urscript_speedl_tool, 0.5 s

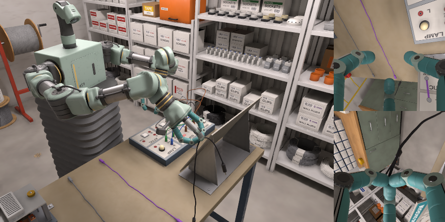R 104 476 635, 68 67 -28, -17 52 84, 0, tips 0 -9 134, 7 4 134, -6 4 134. L -70 563 982, -24 91 -34, 48 41 77, 50, tips 0 33 146, 28 -16 147, -28 -16 147. Base. Camera 841, -1 50 86, 100 1 0

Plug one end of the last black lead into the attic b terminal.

speedl(in_tool([-0.085, -0.067, -0.128, -0.01, -0.02, 0.04]), a=5) # right
rq_move(255) # right
set_thumb([0.000, 0.000, 0.000]) # right
set_index([0.000, 0.000, 0.000]) # right
set_middle([0.000, 0.000, 0.000]) # right
speedl(in_tool([-0.003, -0.048, 0.026, 0.04, 0.09, 0.25]), a=5) # left
rq_move(165) # left
set_thumb([0.000, 0.000, 0.000]) # left
set_index([0.000, 0.000, 0.000]) # left
set_middle([0.000, 0.000, 0.000]) # left
set_base([0.000, 0.000, 0.000])
